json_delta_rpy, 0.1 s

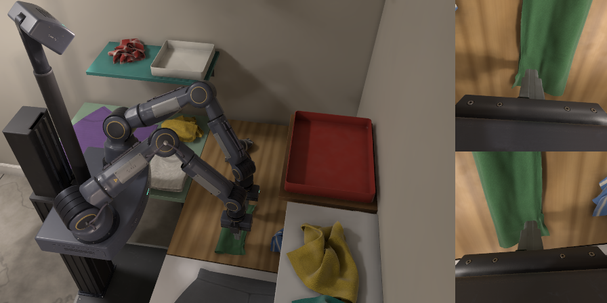R 540 -14 801, 3 0 -100, 100 -6 3, 0. L 549 129 801, 3 0 -100, -100 6 -3, 0. Base. Camera 681 -927 2154, -13 70 -70, 99 16 -2

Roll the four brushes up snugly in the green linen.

{"right": {"position": {"x": -1.5, "y": -11.2, "z": 3.6}, "rotation": {"roll": 1.7, "pitch": 0.4, "yaw": 0.0}, "grip": 0.14}, "left": {"position": {"x": -5.4, "y": -1.7, "z": 1.5}, "grip": 0.14}}
